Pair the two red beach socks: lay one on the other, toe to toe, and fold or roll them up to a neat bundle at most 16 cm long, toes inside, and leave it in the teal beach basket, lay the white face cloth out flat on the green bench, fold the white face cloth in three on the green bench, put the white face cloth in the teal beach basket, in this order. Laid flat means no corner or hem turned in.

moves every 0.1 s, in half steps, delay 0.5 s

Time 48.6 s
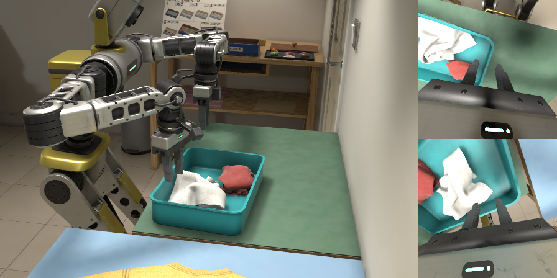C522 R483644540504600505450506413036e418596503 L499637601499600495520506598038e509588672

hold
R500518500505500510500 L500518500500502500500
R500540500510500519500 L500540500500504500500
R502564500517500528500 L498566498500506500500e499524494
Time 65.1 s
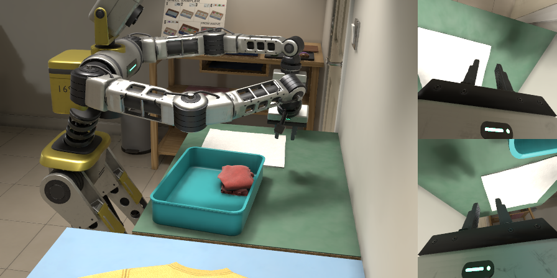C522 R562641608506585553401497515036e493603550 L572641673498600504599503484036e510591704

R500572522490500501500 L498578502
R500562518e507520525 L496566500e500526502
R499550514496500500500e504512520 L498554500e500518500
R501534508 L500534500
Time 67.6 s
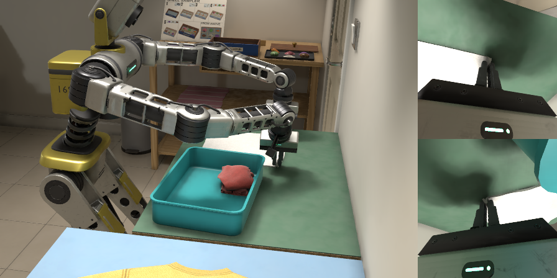C522 R559667616506590544401499516005e493613555 L568668674499600504599502484004e508603710

R425486514465508475500e502456496 L425484514493500469500e441490587
R423514514463510476500 L423512514491500469500
R431536513468510479500 L431534511491500473500
R443546512474508483500 L443544508494500479500
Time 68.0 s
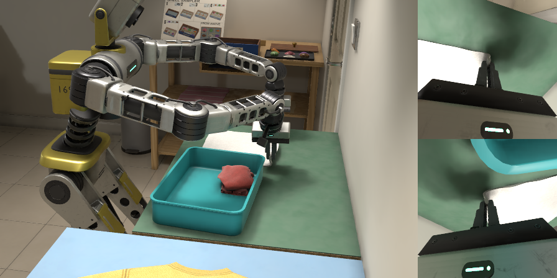C522 R553661617512593534402506518005e492608550 L562662675507600502598494484004e504600721

R461540508483504488500 L462536504496500484500
R478524504489502493508 L478524502497502490510
R488512501 L486512501498502496509
R490504501498500500513 L490506503500500500512
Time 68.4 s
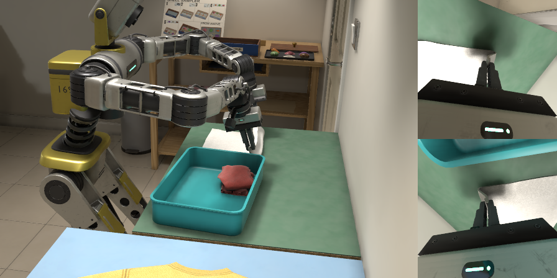C522 R536657620532594508407530520005e493600549 L546658678530595497594470485004e490599740

R490500503 L492502501
R488500503500500502500 L490500501
R486494503501500508500 L486492503501500508500
R484482502504500516500 L482482504504500516500
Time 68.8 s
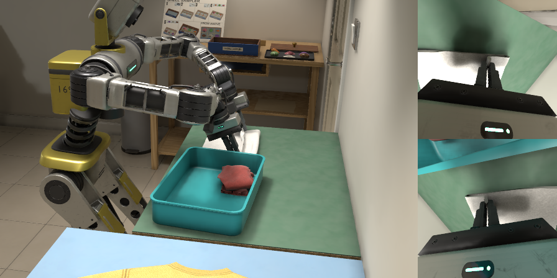C522 R527665622542590493411543518013e495602555 L536665679541591493590458486014e483602747

R480462502505500528500 L480464504505500528500
R474446505508500537503 L474446503506500538503
R463440508508498537500 L462440506506500538500
R448444507505498532506e500476496 L449442509505500532505e508486495
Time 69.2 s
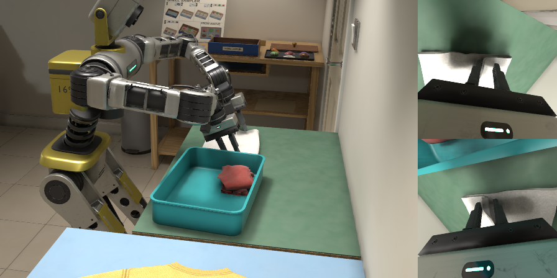C522 R525665622542590492411543518026e495602556 L534666680542591493590458486026e482603748

R431456509502496522500 L429454515504500522500
R417468513501494512500 L418468521503500512500e462478526
R429478511 L429478517e464480526
R452486507500498502500 L453486509500500502500e474492519
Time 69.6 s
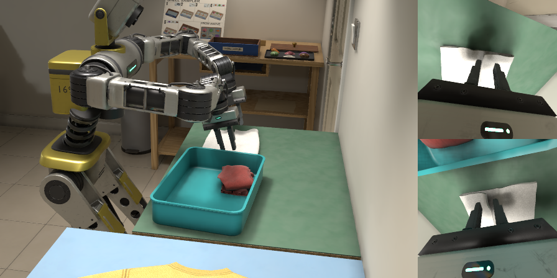C522 R521658623523597496405524519029e495599554 L530658680523597496596477485029e484599746

R478496502 L476496504e487500509
R494500501 Le494498505
hold
hold
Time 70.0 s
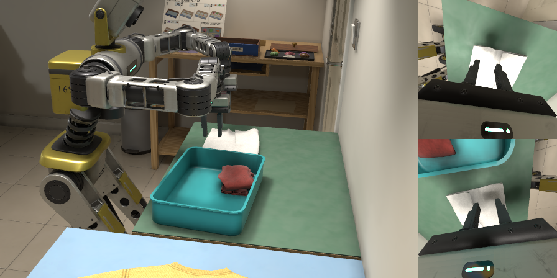C522 R506648625506600499402506516035e495595554 L515648683506600499599494485034e480595749

R500516500 L502516498
R500538500 L502538498500502500500
R502562500500502500500 L504562498
R502578500 L506578497500502500500
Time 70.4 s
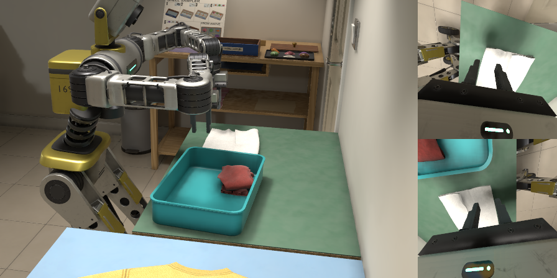C522 R499646625506600499401506516035e495594554 L508646685506600499599494485034e476594751

R502578500500502500500 L506578497500502500500
R502566500 L504566498500502500500
R502546500e498520500 L502544498
R502526500e500504500 L502526500
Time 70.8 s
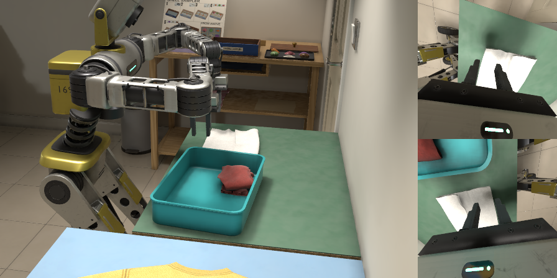C522 R499650625505600499401506516035e495596554 L509650684505600499599495484034e477595751

R504510498e500500500 L504512500
R508508497500502500490 L508508499500500500490
R510508497 L510508499
R508508497500500502486 L510508499500500502483
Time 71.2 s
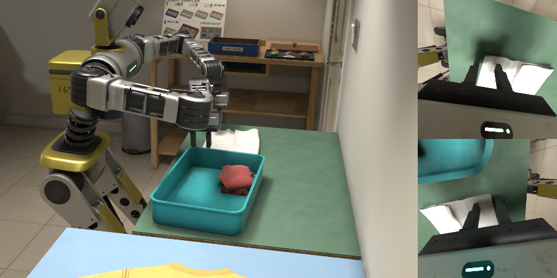C522 R500666625505600499402505517035e494605554 L510666684505600499598495483034e479601750

R508508497 L508508499
R506510497500500504494 L506508499500500502494
R508510497500500504494 L508508499500500502494
R506510497 L508508499
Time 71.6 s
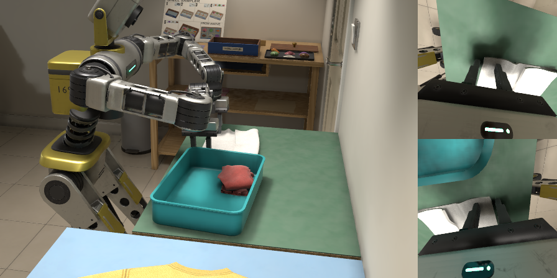C522 R501668625507600499402507517026e494605554 L510669684506600499598494482029e479602749

hold
R506510497
R506510497500500500490 L506508499500500500490
hold
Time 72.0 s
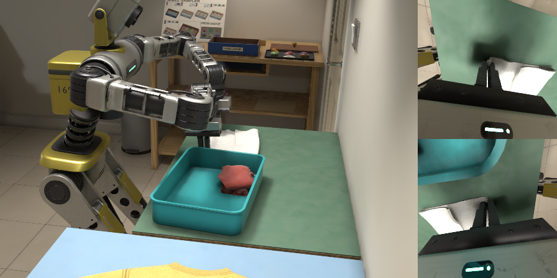C522 R503668625506600499402506517006e494605554 L512668683506600499598494482005e480602749

R506508497
R510502497 L508502499
R516494496502500502500 L514492499500498502500
R526474495507500507500 L526474497501498508500
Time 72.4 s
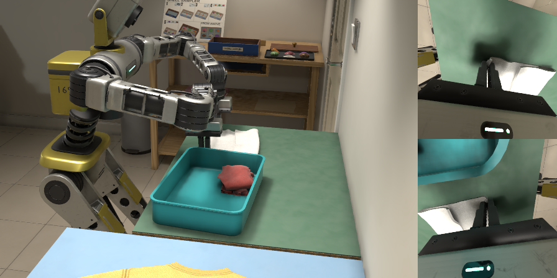C522 R503668625505600500402505517006e494605554 L513668683505600499598495482005e481602748

R536456494509498511500 L536456494501498512500e526476481
R547450491511498513500 L547450491504498516500
R557452490516498516500 L557452490504498520500
R565466489518498520500 L565464489504498522500
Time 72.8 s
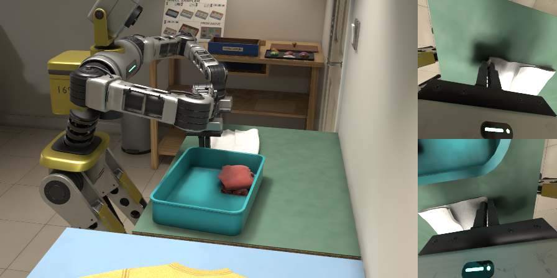C522 R503668625505600500402505517005e494605554 L513668683505600499598495482004e481602748

R569482491520498522500 L569482489504498524500
R571506491520498522500 L571504487504498524500
R569524491518498520500 L569524489504498522500
R559536492516498516500 L559538492504498518500
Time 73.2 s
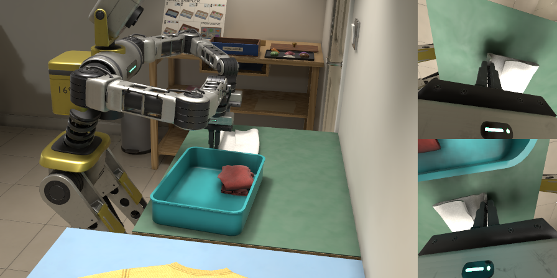C522 R511660624498600506401497517005e493603551 L521660682497600501599504484004e487598743

R548538493513498513500 L548540493503498514500
R532530495509498507500 L532532495503500510500
R518520498504500504510 L518520498503500506510
R510510499502500502508 L512510501502500502509
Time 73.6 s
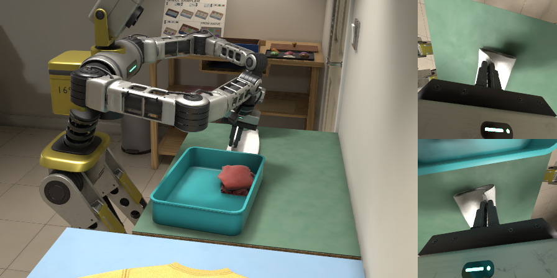C522 R526656622481596521403478513005e494605552 L536656679479598503597522485004e499597730

R510502499500500500521 L510504501500500500512
R510500499 L510502499
R510498499 L510498499500500498500
R512492497499500494500 L512492497499500494500
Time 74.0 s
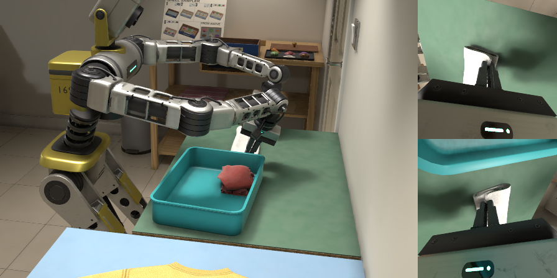C522 R537663620471591530406467509005e495611560 L547663678467594505593533487004e506602716

R518480496499500488500e501482492 L516480496499500488500
R522462496496502478500e500468478 L520462496498498476500
R520448498495504470503e496464464 L522448498495494468503
R506446497493520475500e494466456 L508444501495480472500
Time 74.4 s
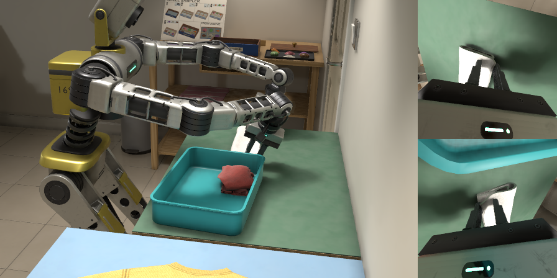C522 R539664620470590530406466509026e496611563 L549664678466594505593535487026e507603712

R494452499492538483505 L492452503496462478506
R484468500492558497500 L483468506497442488500e478478542
R480482498493576511505 L479482508498426500505
R478490498496584517500 L477490508496418504500
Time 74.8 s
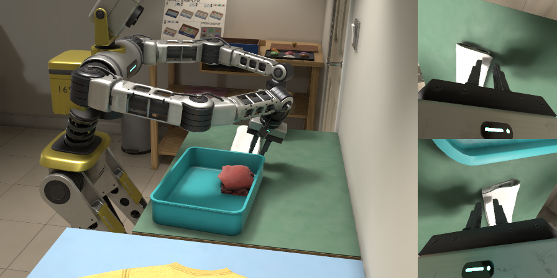C522 R543660619479593529404475510026e496607561 L553660677476597504596525487026e506600715

R476492498496586517505 L475492509496416504505
R476490498494586517500e497480490 L475492511496416504500
R476490498496584517505 L475492511497416506505
R478492498496582517500 L475490509497418506500e473494533
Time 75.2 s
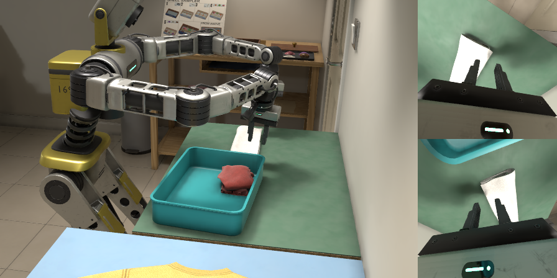C522 R542649619499597526408489537034e494600552 L552649677492600498599508514034e501594725

R480492498495578515500 L477490508496424504500e473490531
R484494500497560512500 L483494508498442502500
R490496499497540508500 L490496503498460502500
R494498499498520504500 L496498500498480502500
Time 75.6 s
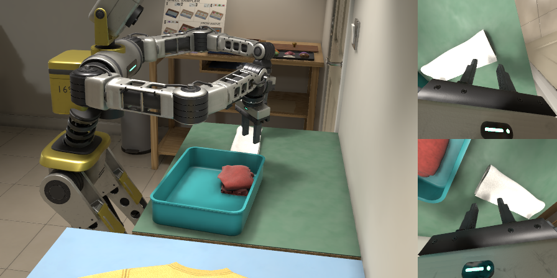C522 R536647619503598520458483589049e493596548 L546647680494599490565512575049e495594735

hold
R500500500
R502500500500500500500
R502502502 L500504500
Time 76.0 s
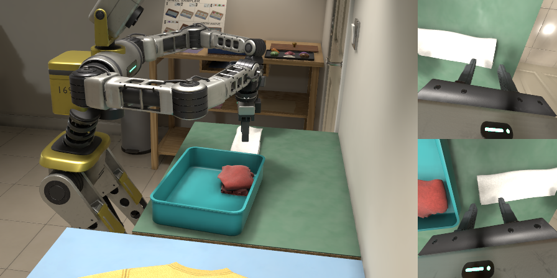C522 R532645618503599516509484598049e493595548 L541645681498599485520515597049e491592740

R500518502 L502518500
R502536502500502500500 L506536497500502500500
R504560502500504500500 L512560495500504500500
R504578504500506500500e500534504 L513578493500506500500
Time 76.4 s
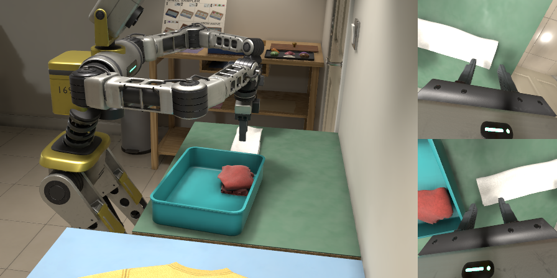C522 R532645618503599516515484598049e493595548 L541645681498599484515516598049e490592740

R503578506e501528506 L511578493
R503566506500502500500 L508566495500502500500
R502546504 L504546498
R502526502 L502526498
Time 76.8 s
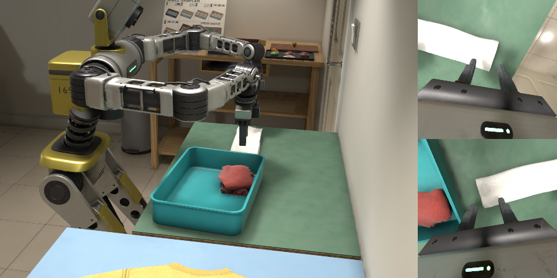C522 R532651619503599515516484597049e493597549 L542651681498599484516516597049e491594740

R500512504 L499510494
R503510508500500500485 L499510490500500500485
R503510514 L497508486
R501508510500500500490 L497508488500500500479
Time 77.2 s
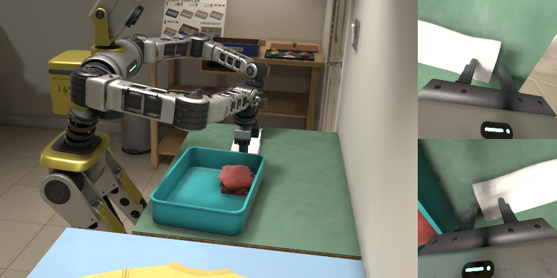C522 R533667620503599515518485597048e493605551 L544668680496599485518516597049e494601736

R501508512500500500490 L497508488
R501510508498502502490 L497510494502500502491
R501510510498500502490 L497510490502500502491
R501510508498500502492 L497510490502500502494
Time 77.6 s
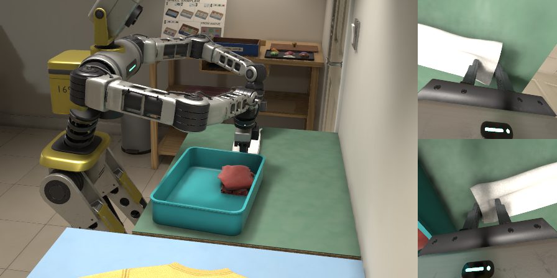C522 R533668621503599516518484597033e493605552 L544668678497599484519516597034e494601736

R501512508498500502492 L497512492500502502494
R500514502498500502494 L497512494500500502495
R502516500498500500494 L498512496500500500495
R502516498498500500495 L498512496500500500495
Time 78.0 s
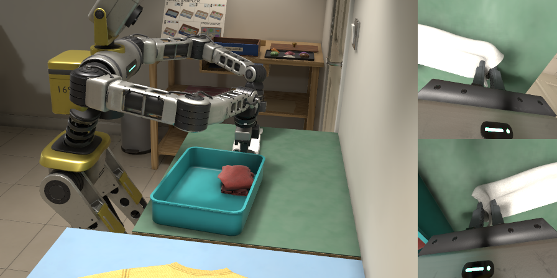C522 R534667623504599516519483597016e494605553 L544667676497599484519516597012e495601735

R500516496498500500495 L498512496500500502500
hold
hold
R502506496 L498500496
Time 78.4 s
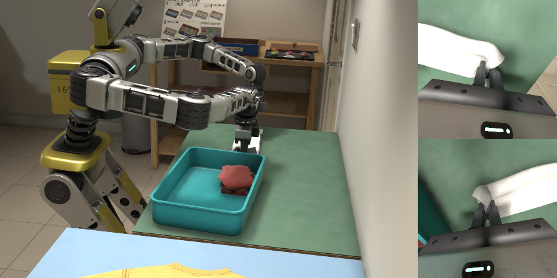C522 R534667625504599516519484597010e495605555 L544667675498599485519515597010e495601734

R502492496 L498488496
R500470496 L498466498
R500444496500500500500 L498442498e498472504
R500428496e499480494 L500428496e500464500
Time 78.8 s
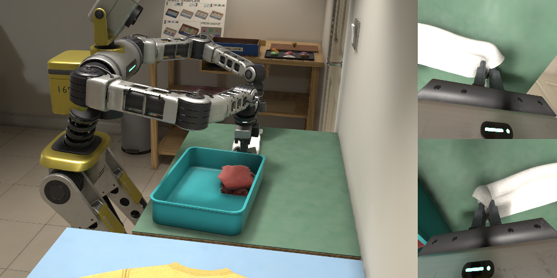C522 R534667625504599516518484597010e495605555 L544667675498599485518515597010e495601734

R499422494e499458492 L499422494
R497420490e497446492 L499418490e502482498
R497418488e495454492 L497420488e505468491
R499438488e495470494 L497440490e505470491
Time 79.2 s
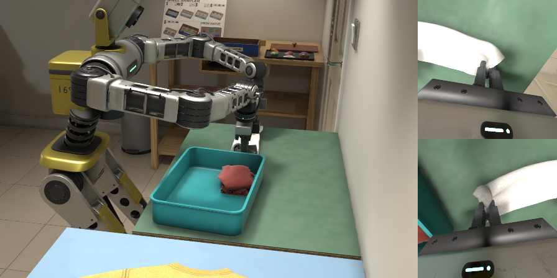C522 R534660624504599515519484597010e495602554 L543660675497599485519515597009e495598735

R499458492 L499458494e503484494
R500482498 L500482498e500490498
R500496500 Le502498498
R500500500
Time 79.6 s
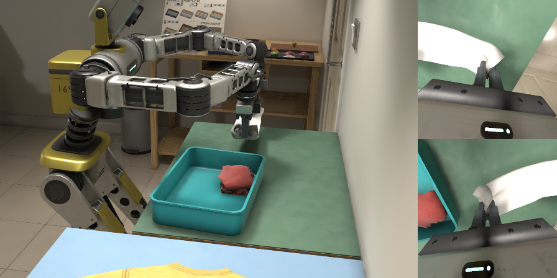C522 R534645623504599515519484597010e494595553 L543645673497599485518516597009e495594734

hold
hold
hold
R490496481 L490496481
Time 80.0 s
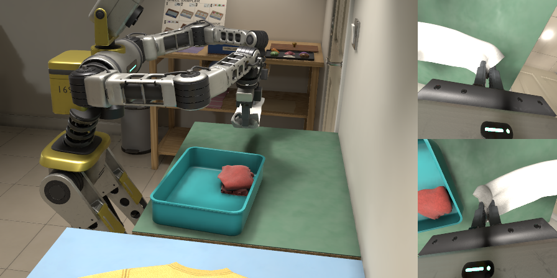C522 R533637621504599515519484597010e494590552 L543637672497599485518515597009e496589733

R477490456 L478490458500502500500
R462486425 L464486427
R450488405498502502500 L454488404502502500500e527482453
R443494393 L447492393e532478438
R441498392498502502500 L444498389500502500500e531488434
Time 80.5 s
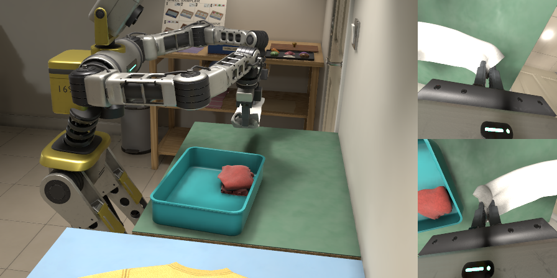C522 R533637621503599515519484597010e493590550 L543637672497599485518515597009e496589733

R441502392 L444500389500502500500e531492426
R440504390498502502500 L445502391500502500500e528488417
R442504389 L445502391500502500500e523488411
R443502391496502500500 L444502389500502500500e518490402
